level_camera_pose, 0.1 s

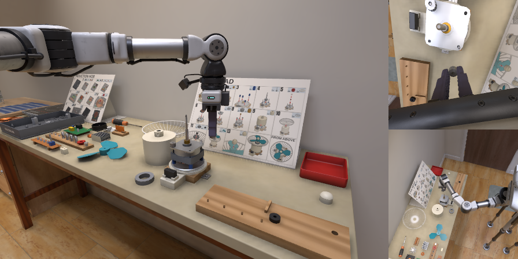R 49 199 576, 0 100 0, 15 0 99, 16. Base. Camera 1140, -1 32 95, 100 3 0
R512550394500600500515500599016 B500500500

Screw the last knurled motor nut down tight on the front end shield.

R509550399500600501505499600000
